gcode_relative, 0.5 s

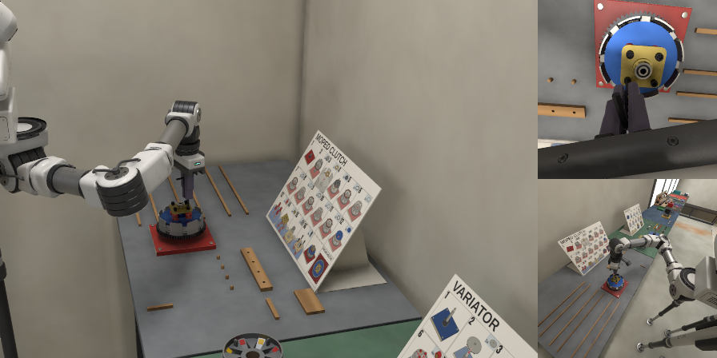R 642 9 145, 0 0 -100, -30 95 0, 4. Base. Camera 347 -1602 903, 28 87 -40, 95 -30 3

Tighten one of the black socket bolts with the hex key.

G91 G1 X0.1 Y1.3 Z-0.3 A-0.4 B0.0 C-56.7 S0.0
